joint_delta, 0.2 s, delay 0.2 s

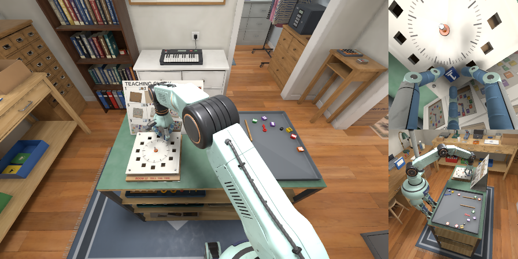R joints -32 56 56 2 67 9, 535 361 79, -9 4 -99, 93 37 -7, 41, tips 0 -27 147, 23 13 146, -28 16 146. Torso joints 304. Base. Head 0 50. Camera 48 210 702, 64 0 -77, 0 -100 0

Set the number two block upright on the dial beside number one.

R541377706495422505497t500500500i500500500m504498500 E500500
